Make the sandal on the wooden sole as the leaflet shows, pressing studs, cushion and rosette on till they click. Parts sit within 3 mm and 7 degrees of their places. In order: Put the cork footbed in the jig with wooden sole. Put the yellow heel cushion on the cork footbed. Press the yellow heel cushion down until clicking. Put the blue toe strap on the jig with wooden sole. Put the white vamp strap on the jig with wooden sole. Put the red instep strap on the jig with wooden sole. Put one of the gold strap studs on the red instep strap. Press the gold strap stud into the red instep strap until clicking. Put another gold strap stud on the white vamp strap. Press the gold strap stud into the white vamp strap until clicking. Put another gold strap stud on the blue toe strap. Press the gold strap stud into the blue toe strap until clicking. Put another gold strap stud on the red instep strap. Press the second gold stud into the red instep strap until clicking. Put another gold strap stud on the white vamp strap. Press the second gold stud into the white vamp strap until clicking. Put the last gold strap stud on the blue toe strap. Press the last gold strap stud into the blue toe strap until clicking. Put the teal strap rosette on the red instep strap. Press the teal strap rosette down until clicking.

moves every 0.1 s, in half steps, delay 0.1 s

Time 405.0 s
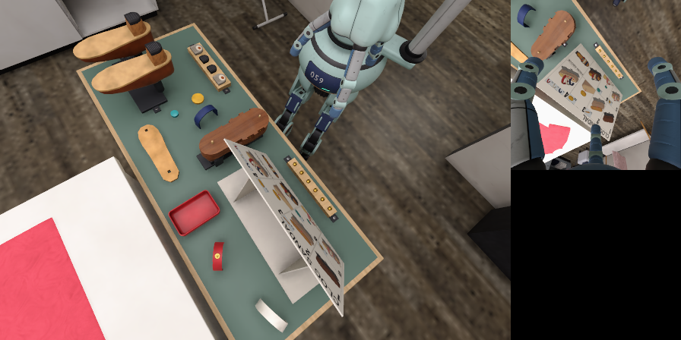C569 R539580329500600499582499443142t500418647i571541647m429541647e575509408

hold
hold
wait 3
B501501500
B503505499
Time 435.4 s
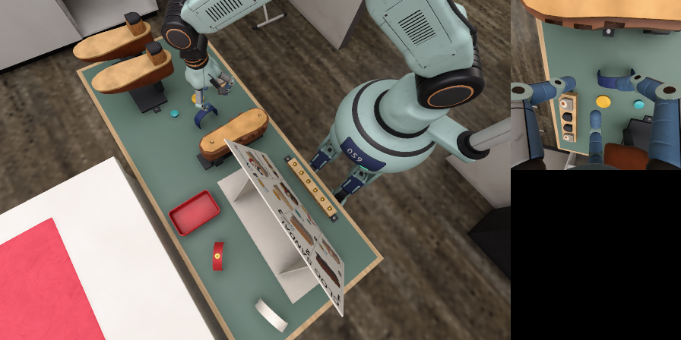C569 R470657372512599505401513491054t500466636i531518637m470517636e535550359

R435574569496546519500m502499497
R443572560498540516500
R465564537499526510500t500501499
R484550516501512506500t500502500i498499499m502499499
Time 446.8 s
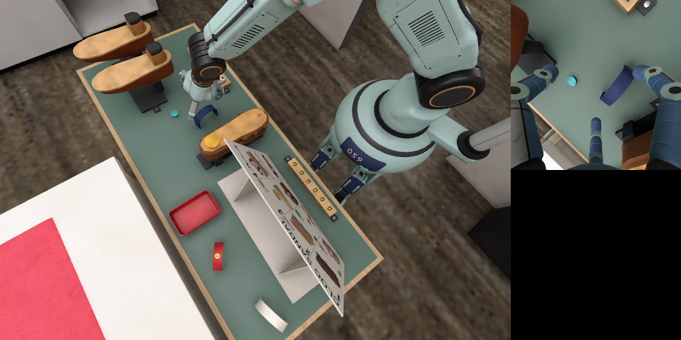C569 R462661370475594523568534436109t500437647i554531646m446531646e541541350

R500538502
R500548502
R500552502500502500500
R500546500
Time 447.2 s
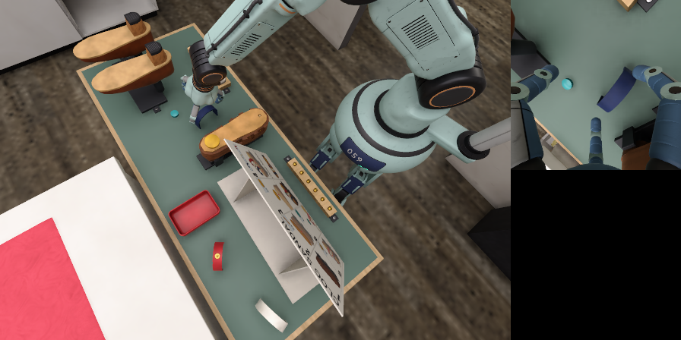C569 R462669370475594523568534435109t500437647i554531646m446531646e536547350

R500534500
R500518500
hold
hold
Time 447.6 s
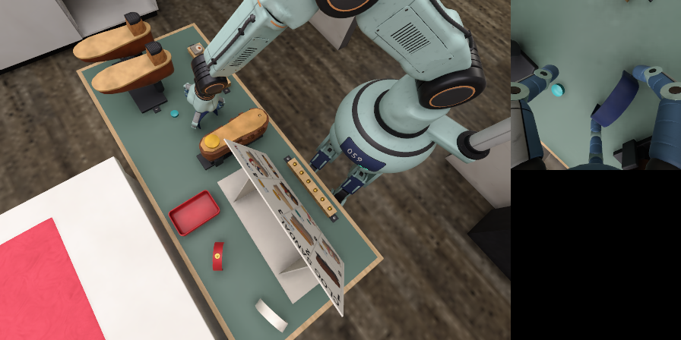C569 R462675370475594524568534435109t500437647i554531646m446531646e534550350

hold
Rt500513500i489494500m511493500
hold
Ri490495500m510494500
Rt500504499i501501500m500501500
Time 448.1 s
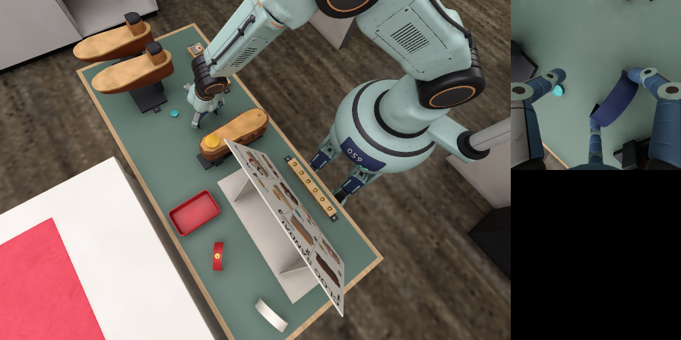C569 R462675370475594524568534435091t500449647i548527646m452526646e534550350

Rt500501500i487494499m513494499
Rt500514498i469484494m531484494
Rt500528493i453474483m546475483
Rt500527493i452477482m548478482
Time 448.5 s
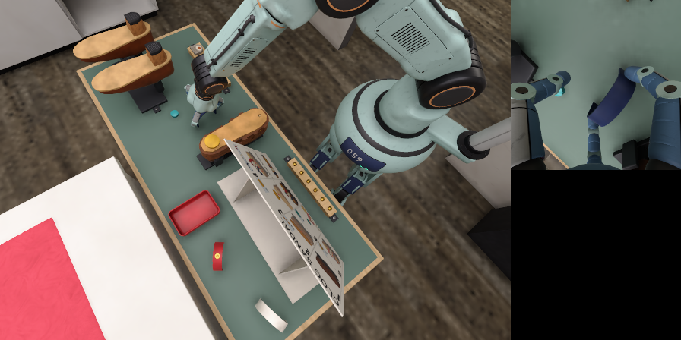C569 R462675370475594524568534435074t500464644i547516646m453516646e534550350

R500498500t500487502i495508501m503507501
R500496500i495516502m504514502
R500484500i494517501m504515501
R502464500498504500500i493509500m507508500
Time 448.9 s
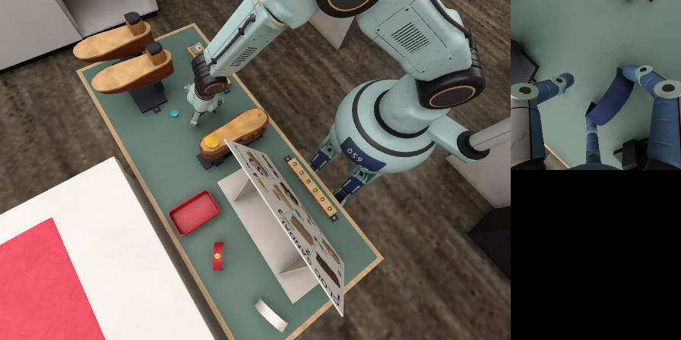C569 R462674370475594524568534435088t500453646i548526647m451523647e535549350

R504454499494518501500i492504499m509506500
R508460499488536504500i491501499m511505500
R510470497482554504500i490499500m512502500
R513476494476574505500i488497500m512500500
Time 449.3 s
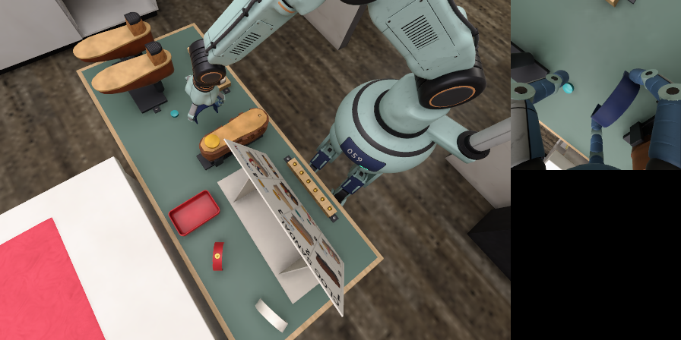C569 R464665370479595521548529417092t500451646i548530646m453531647e539544350

R515480494473584506500i487496499m513497499
R517482494471586506500i485495499m514496499
R517482494471586506500i485494499m515495499
R517482494473586506500i484494499m516494499
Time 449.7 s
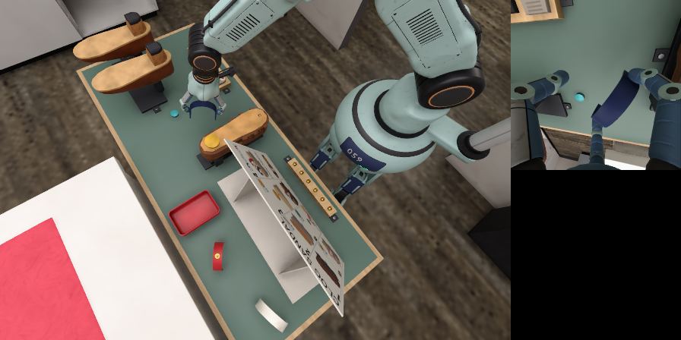C569 R467661368485598512485510402091t500451646i548528646m453530647e541541352

R517482494472588504500i482494499m517493499
R517482494474586501500i481494499m518493499
R516482496476586499500i481495499
R517482494473588497500i480495498m520494498
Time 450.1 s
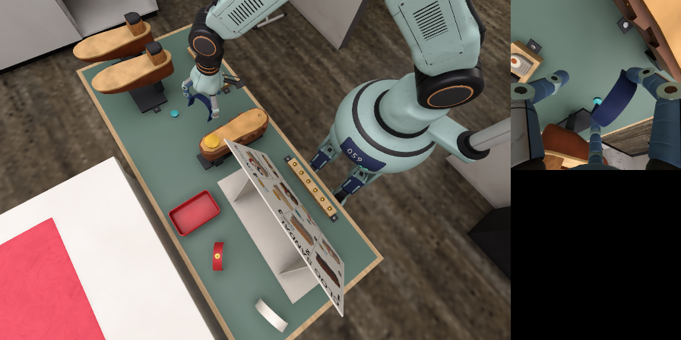C569 R471657366488599501427492432089t500451646i547525647m452526647e544537355

R517482494473586497500i479496498m521494498
R518480496475588495500m522494497
R517482494475588493500i478496498m523495497
R517482494475588493500i477496498m524495497
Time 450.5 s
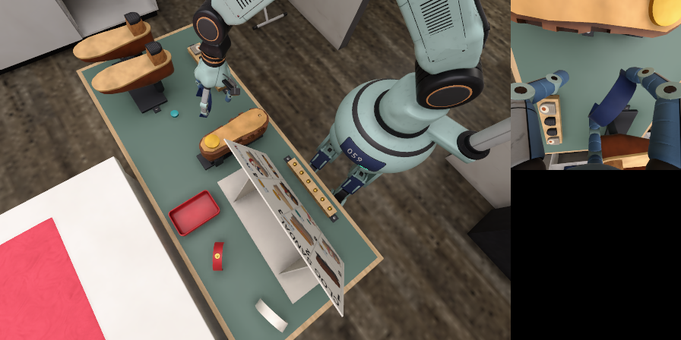C569 R475653365488599490401487495088t500451646i547525647m453524647e548534357

R518482496475588491500i476496497m525496497
R517482494475586491500i475495497m526496496
R517482494474586489500i474495497
R517482494472586488500i473495496m527496496
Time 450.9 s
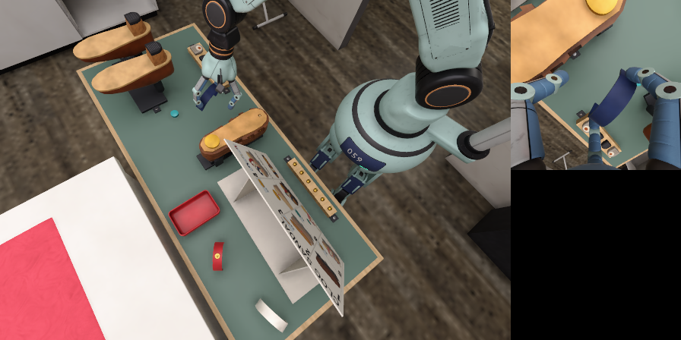C569 R479649363484597480420499559088t500451646i547525647m453524646e552530359

R517484494472586488500i472495496m528496496
R519486493472586486500i471495496m529496496
R521486493472586486500m530496495
R521490491472586486500i470495495m531496495
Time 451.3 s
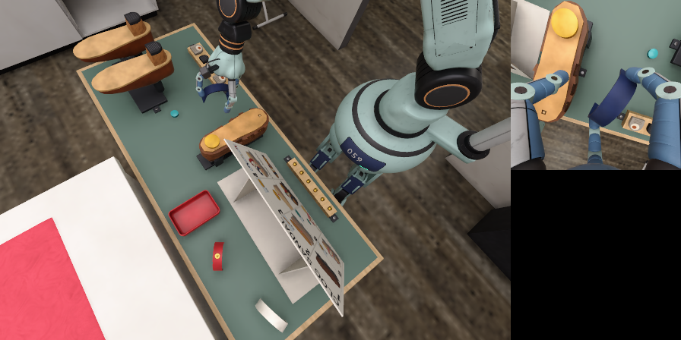C569 R483645361478593472473522594088t500451646i547525647m453524646e557526360

R523494491470586484500i469495495
R523498491468584484500i468495494m532496494
R525498491468582484500i467495494m533496494
R531500488467582482500m534496494
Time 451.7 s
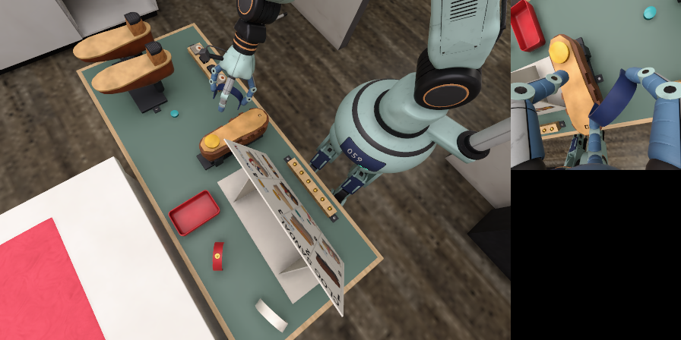C569 R488644359468589467537543582088t500451646i547525647m453525646e561522360

R548500480472572484500i466494493m535496493
R576502468478554489500i465494493
R576510468485532494500i464494493m536495493
R548522480494514497500i463494492m537495492
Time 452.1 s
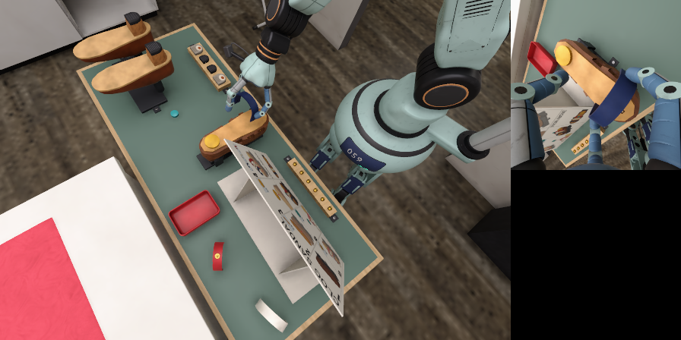C569 R501645354462586467570550550088t500451646i547525647m453525646e569517357

R517524492
R504514497i462494492m538495492
Ri461494491m539494491
Ri460494491m540494491
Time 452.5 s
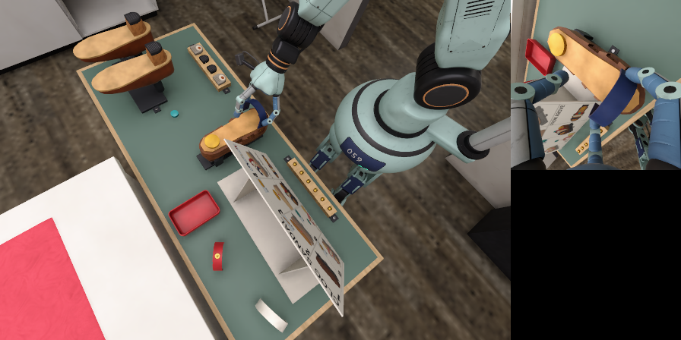C569 R504648352462586467571550549088t500451646i547525647m453525646e568518357

hold
Ri459494490m541494490
R500502500i458494489m542494490
R500506500502500498500i457493489
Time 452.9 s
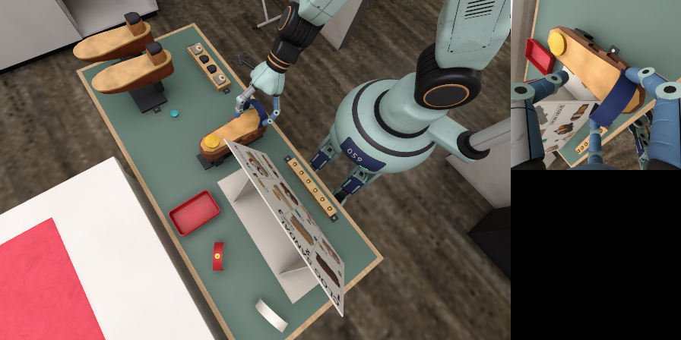C569 R504648352462586467571550549088t500451646i547525647m453525646e568518357

R498508500503502496500m543493489
R498510500503502496500i456493488m544493489
R498510502504502497500i455493488
R500512502m545493488
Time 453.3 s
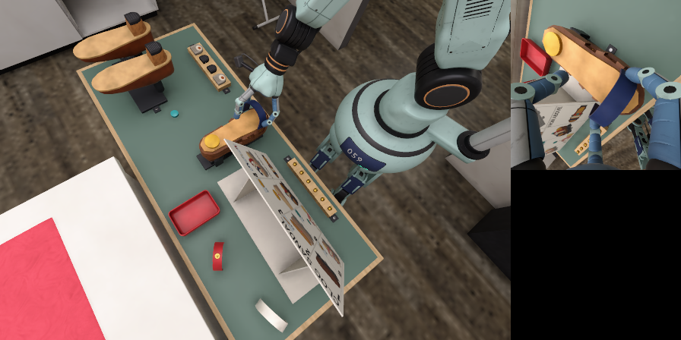C569 R503650353464588470573547550088t500451646i547525647m453525646e566519357

R502510498i454493488m546493488
R501504496i454493487
R501500496502500502500i453493487m546493487
R503502496507500505500
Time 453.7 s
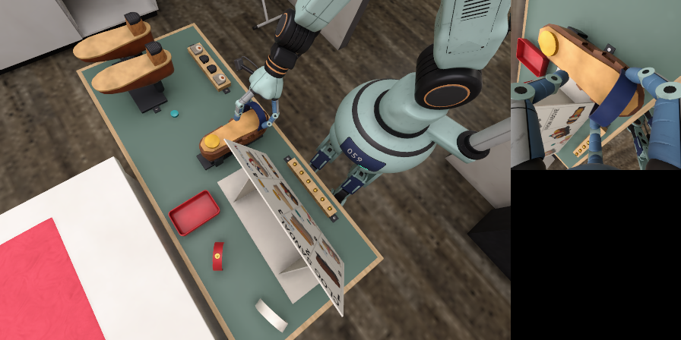C569 R504652352464588470573547550088t500451646i547525647m454525646e566519356

R506504497507502505500i453494487m547493487
R506502503
R504502503503500496500
R500506500507500489500i452494487m547493487
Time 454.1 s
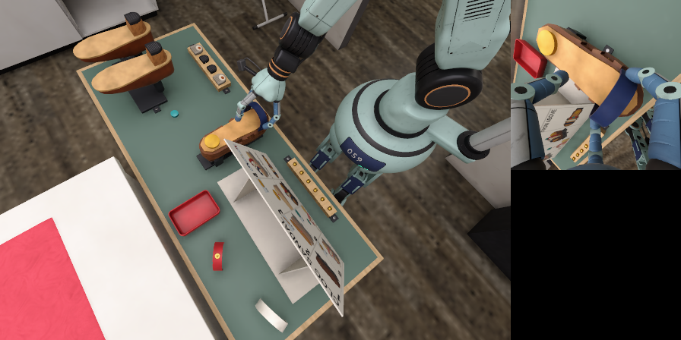C569 R505652352463589474573545551088t500451646i547525647m454526646e566519355

R493510495512500484500
R491514491515500480500i452495487
R491512493512500484500
R496506499507500493500
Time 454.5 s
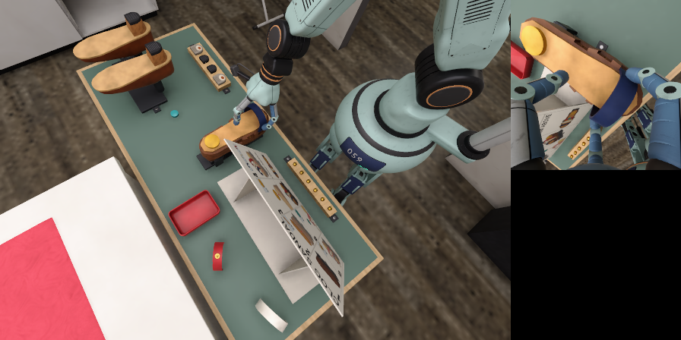C569 R503655351474595482577532555088t500451646i547526647m454526646e564520352

R500500502502500498500m547494487
hold
Ri452495486
hold
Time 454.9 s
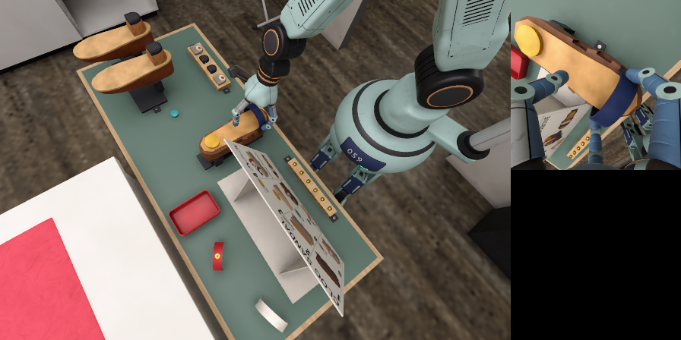C569 R503655351475595483578531555088t500451646i547526647m454526646e564521352

R500504500
R498510500m548494487
R498512498i451496486
R500512500
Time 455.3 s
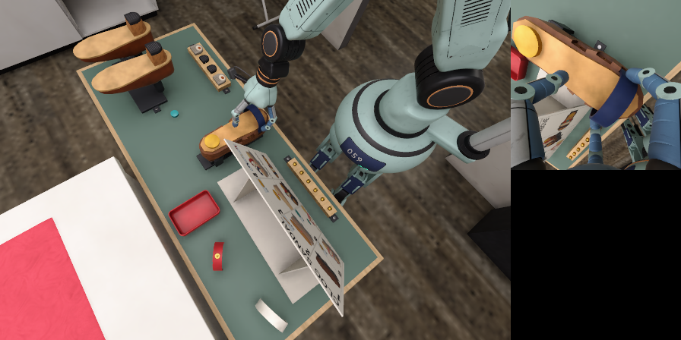C569 R503657351475595483578530555088t500451646i546526647m453526647e562522352

R500510500t500486500i461503493m538502493
Rt500479500i469508498m531507498
Ri471510499m529509499
Ri474510499m527509500
